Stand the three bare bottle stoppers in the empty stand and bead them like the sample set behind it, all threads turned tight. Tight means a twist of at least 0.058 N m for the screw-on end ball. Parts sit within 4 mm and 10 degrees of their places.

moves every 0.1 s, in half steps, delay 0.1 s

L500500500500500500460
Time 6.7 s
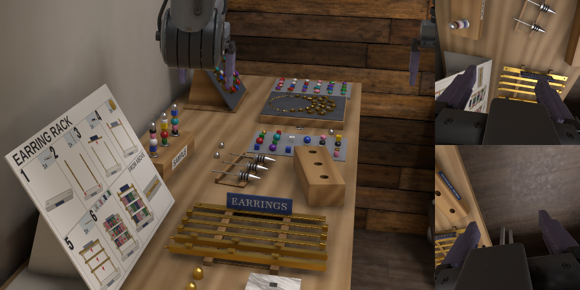C521 R615593589500600500598500479094e612549499 L492597601500600500598500479094e489552511

L501490498504498499460
L503474497511498497460
L506460494520496498500
L509446490528494498500
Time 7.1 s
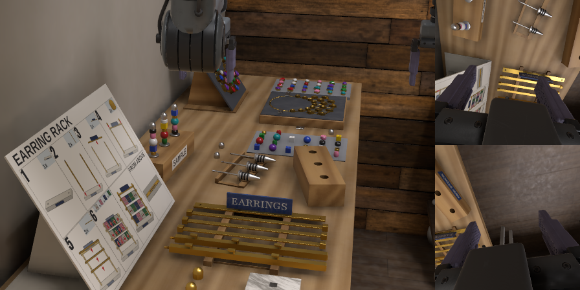C521 R615593589500600500598500479094e612549499 L493593600501600506598500480094e489553509

L510436488531492495460
L509432490531492495467
L509432490533492495500
L510432488533494495500
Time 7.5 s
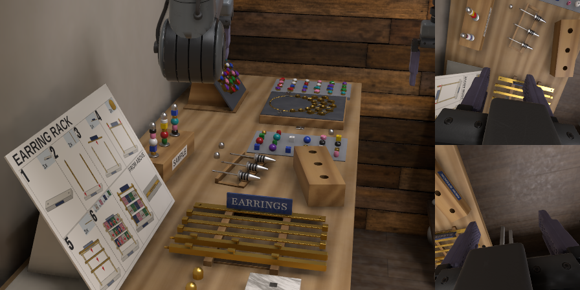C521 R615593590500600500598500479094e612548499 L495579598503595530599501486054e489554498

L510434488530494497500
L509436492530494497500
L506446494526494497500
L506462494518496497500
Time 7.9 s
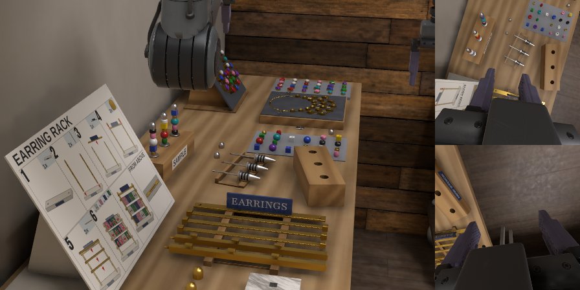C521 R615593589500600500598500479094e612548499 L497564596504586552600501491040e487553486

L501478496509498497500
hold
hold
hold
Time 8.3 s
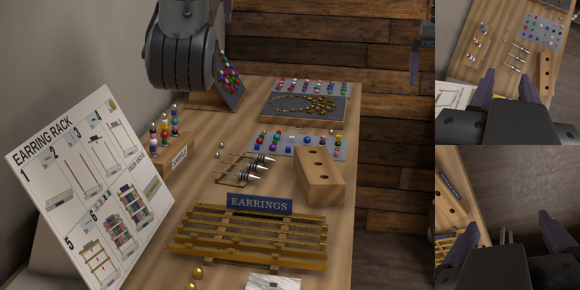C521 R615593589500600500598500479094e612549499 L498560595504582557600499493040e486553483

hold
B500499502
B502497507
B504494514
B505491522
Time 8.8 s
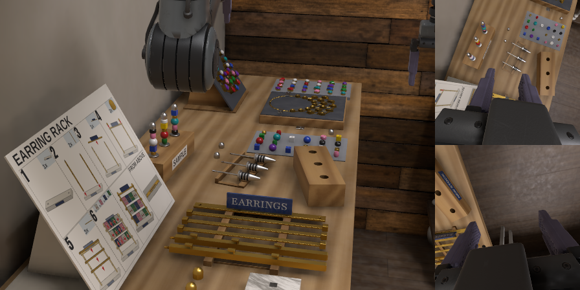C521 R615593590500600500598500480094e612549500 L497560595504582557600499494040e487553482

B507488529
B509485536
B511483542
B512481548
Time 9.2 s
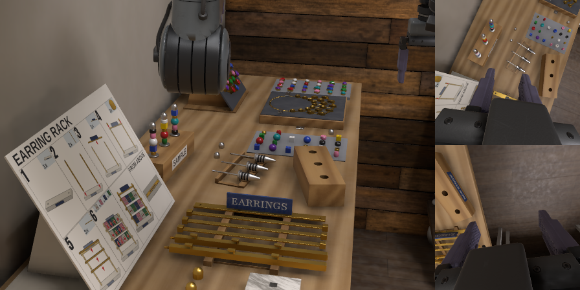C521 R610593598500600500599500489094e616549508 L492560592499582557600499503040e492553479

B513479553
B515476558
B517474564
B518473568
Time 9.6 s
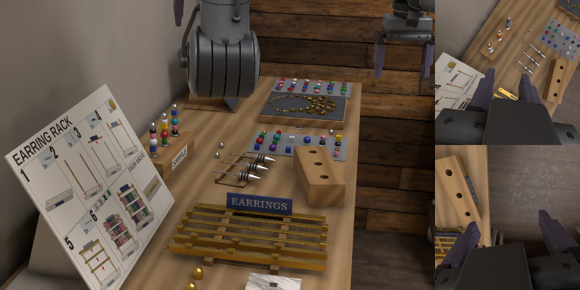C521 R599593610500600500600500505094e619548522 L484560585490582556598499519040e502553474

B518472572
L500500500 B519470574
B520469577
B521468579
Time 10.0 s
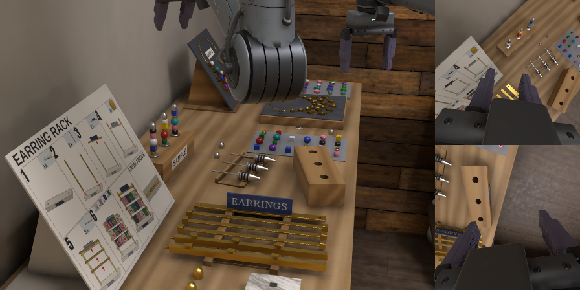C521 R581593624500600500596500527094e620548543 L474560574478582552592499540040e517553470

B522468581
B522468582
B522468581
B521468580
